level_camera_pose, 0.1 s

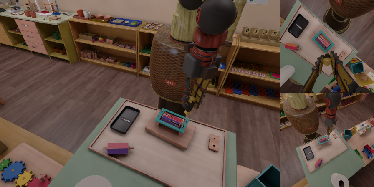R 173 377 395, -1 100 1, 96 1 29, 24. Camera 1312, 0 65 76, 100 0 0
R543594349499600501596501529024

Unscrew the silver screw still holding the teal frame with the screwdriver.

R543595349500600500571500571015
